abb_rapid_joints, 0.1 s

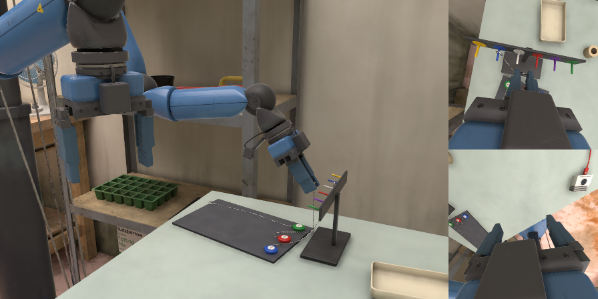R joints -24 48 62 0 -110 24, 633 30 303, 0 0 -100, 0 -100 0, 94. L joints 30 17 80 3 -62 -6, 592 501 143, 51 24 -82, 42 -91 0, 15. Torso joints 801. Camera 1145 -164 478, -76 58 -28, 61 79 -1
T_ROB_R: MoveAbsJ [-24.0,48.0,62.4,0.0,-110.5,24.0], vmax, fine, tool0;
T_ROB_R: g_MoveTo 94.0;
T_ROB_L: MoveAbsJ [30.3,16.7,79.6,3.3,-61.9,-6.1], vmax, fine, tool0;
T_ROB_L: g_MoveTo 14.5;
Set_torso [801.4];

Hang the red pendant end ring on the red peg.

T_ROB_R: MoveAbsJ [-24.0,48.0,62.5,0.0,-110.5,24.0], vmax, fine, tool0;
T_ROB_L: MoveAbsJ [28.0,16.8,79.5,2.0,-61.7,-3.6], vmax, fine, tool0;
T_ROB_L: g_MoveTo 0.4;
